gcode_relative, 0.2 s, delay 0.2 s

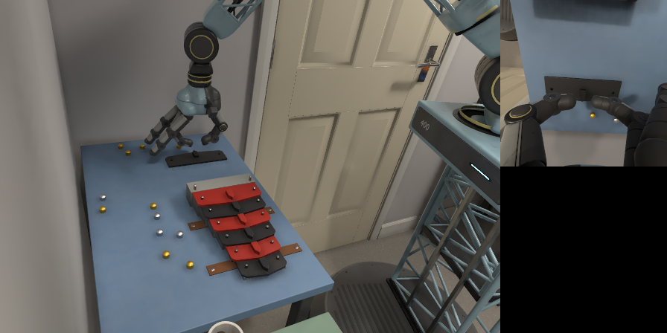R 721 -211 54, 0 0 -100, 95 31 0, 24, tips 0 -25 158, 30 125 157, 0 23 160, -30 124 157. Camera 743 665 555, -17 -83 -54, -99 13 11

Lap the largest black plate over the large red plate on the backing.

G91 G1 X0.1 Y-0.3 Z-1.2
